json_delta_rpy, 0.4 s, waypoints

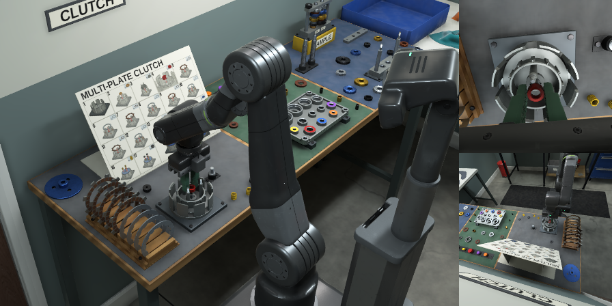R 440 -48 943, 0 0 -100, 1 -100 0, 22. Base. Camera -395 713 1945, 53 -58 -62, -73 -69 2

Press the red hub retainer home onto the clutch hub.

{"arm": {"position": {"x": 0.2, "y": 0.8, "z": -7.2}, "rotation": {"roll": 0.4, "pitch": -0.2, "yaw": 0.5}, "grip": 0.00}, "base": {"forward": 0.0, "left": -0.1, "turn_left": 0.0}}
